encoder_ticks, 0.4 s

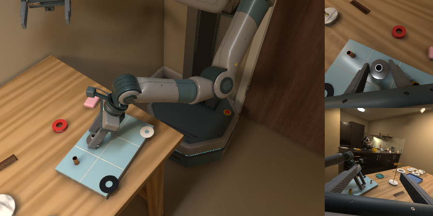R joints 121 8 138 124 -70 -115 11, 593 -327 1121, 74 67 -7, 67 -74 3, 128. L joints 48 2 -36 75 -142 83 -15, 756 -61 849, 31 -42 -85, -81 -59 0, 58. Torso joints 714. Camera 1127 426 1669, -56 -32 -76, -50 87 0
3429,2143,3614,3456,1253,742,2177,128,2598,2066,1638,2900,433,2989,1880,58,714

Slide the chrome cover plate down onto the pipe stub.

3429,2143,3614,3455,1253,742,2178,128,2597,2065,1636,2894,432,2983,1878,49,714
